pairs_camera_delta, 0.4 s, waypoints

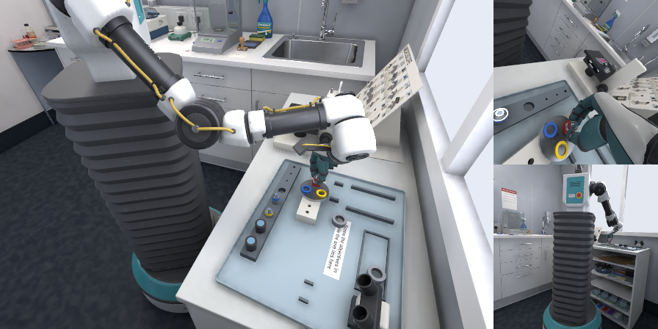R 201 35 714, 3 76 64, -3 -64 76, 14, tips 15 32 124, 24 62 125, 6 61 125, -10 40 61, -21 40 56. Base. Camera 1382, -3 -76 -65

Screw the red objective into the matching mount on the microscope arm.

position x=-1 y=+0 z=+1 rotation rx=+1.4 ry=+38.1 rz=+32.1 grip=-14 thumb thumb_x=+1 thumb_y=+10 thumb_z=-3 index index_x=-1 index_y=-6 index_z=-2 middle middle_x=+0 middle_y=-5 middle_z=-2 ring ring_x=+0 ring_y=+1 ring_z=-5 little little_x=+0 little_y=+0 little_z=-3 | base forward=+0 left=+0 turn_left=+0.0
